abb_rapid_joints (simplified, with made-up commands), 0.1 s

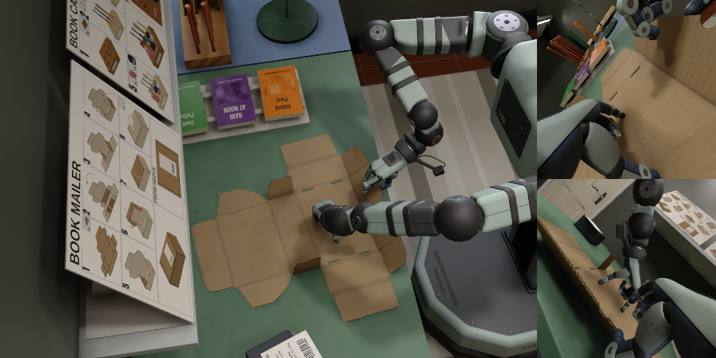R joints 89 23 69 133 67 80 -7, 432 -27 54, 44 16 -88, 84 27 47, 27, tips 12 13 90, 13 68 91, 5 37 63, -9 33 55. L joints 103 12 42 73 8 -27 -87, 559 12 11, 2 0 -100, -19 98 0, 58, tips 13 8 102, 13 -87 104, 5 -36 63, -8 -34 56. Torso joints 635. Base. Camera 802 930 1653, -6 -55 -83, -97 21 -7
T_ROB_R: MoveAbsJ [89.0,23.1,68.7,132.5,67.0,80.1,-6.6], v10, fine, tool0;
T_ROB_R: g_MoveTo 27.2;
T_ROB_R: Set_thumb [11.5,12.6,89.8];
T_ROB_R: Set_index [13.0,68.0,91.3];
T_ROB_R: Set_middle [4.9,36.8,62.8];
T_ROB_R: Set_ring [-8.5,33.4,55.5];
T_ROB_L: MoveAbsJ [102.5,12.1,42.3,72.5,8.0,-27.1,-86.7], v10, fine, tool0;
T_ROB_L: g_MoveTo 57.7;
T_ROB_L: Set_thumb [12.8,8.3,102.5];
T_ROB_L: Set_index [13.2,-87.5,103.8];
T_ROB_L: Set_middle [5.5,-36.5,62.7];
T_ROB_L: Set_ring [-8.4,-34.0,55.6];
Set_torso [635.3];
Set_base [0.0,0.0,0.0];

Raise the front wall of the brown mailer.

T_ROB_R: MoveAbsJ [92.6,25.9,72.2,128.2,67.3,68.4,-8.5], v300, fine, tool0;
T_ROB_R: g_MoveTo 25.0;
T_ROB_R: Set_thumb [8.2,15.0,88.9];
T_ROB_R: Set_middle [4.9,36.9,62.8];
T_ROB_R: Set_ring [-8.7,33.2,56.2];
T_ROB_L: MoveAbsJ [101.9,11.0,41.5,72.1,9.0,-28.0,-86.8], v150, fine, tool0;
T_ROB_L: g_MoveTo 42.7;
T_ROB_L: Set_thumb [14.9,6.4,102.6];
T_ROB_L: Set_index [17.8,-74.7,107.1];
T_ROB_L: Set_middle [5.5,-36.4,62.7];
T_ROB_L: Set_ring [-8.4,-34.1,55.6];
Set_torso [631.7];
Set_base [0.1,0.0,0.0];
